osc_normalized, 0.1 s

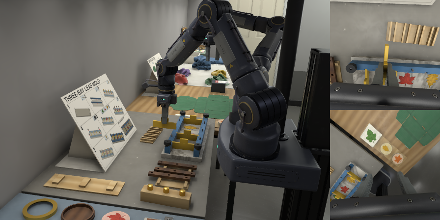R 241 -563 312, 0 0 -100, -71 -71 0, 57. L 403 -90 115, 0 1 -100, -5 -100 -1, 7. Base. Camera 187 1147 570, 16 -94 -31, -98 -18 3

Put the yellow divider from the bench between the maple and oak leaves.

[0.000, 0.000, 0.000, 0.000, 0.000, 0.000, -0.04, -0.093, -0.134, 0.001, -0.002, 0.005, 0.005, 1.00, 0.000, 0.000, 0.000]
